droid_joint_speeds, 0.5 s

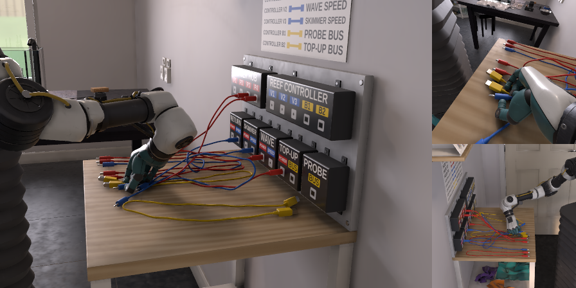R joints -3 45 95 90 -89 -47, 295 -321 -3, -41 24 -88, 50 87 0, 14, tips 17 27 106, 17 68 108, 7 44 74, -10 40 66, -21 39 59. Torso joints 402. Base. Camera -252 -1156 373, 69 68 -26, 70 -71 1

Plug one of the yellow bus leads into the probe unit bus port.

[0.00, 0.00, 0.00, 0.00, 0.00, 0.00, 0.94, 0.002, 0.007, 0.000, 0.004, -0.015, -0.001, 0.000, 0.000, 0.000, 0.000, 0.000, 0.000, -0.001, 0.001, 0.002, 0.000, 0.000, 0.000, 0.000]
